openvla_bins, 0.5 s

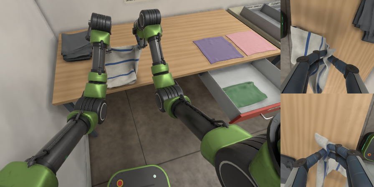R -2 -287 794, -5 38 92, 45 83 -32, 0, tips 0 -9 143, 12 8 144, -12 8 144. L -192 -252 767, -5 38 92, -36 -87 34, 0, tips 0 7 145, 12 -8 146, -12 -9 146. Base. Head -10 55. Camera 1472, 0 -57 -82

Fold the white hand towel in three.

142 109 84 150 127 128 0 128 128 128 128 128 128 128 128 128 139 105 89 149 128 137 0 128 128 128 128 128 128 128 128 128 128 128 128 128 128
